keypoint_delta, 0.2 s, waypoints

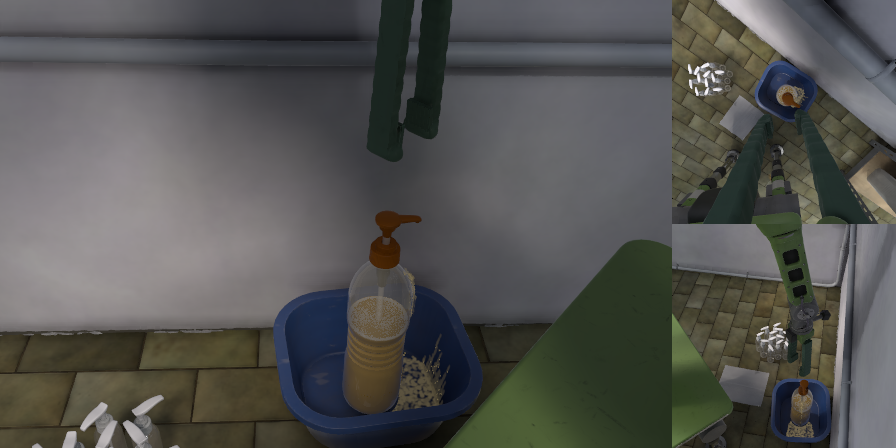R 89 375 651, 0 100 1, 66 -1 75, 45. Camera 892, 2 62 79, 100 -3 0

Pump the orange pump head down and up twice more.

R501497500473499466526502526
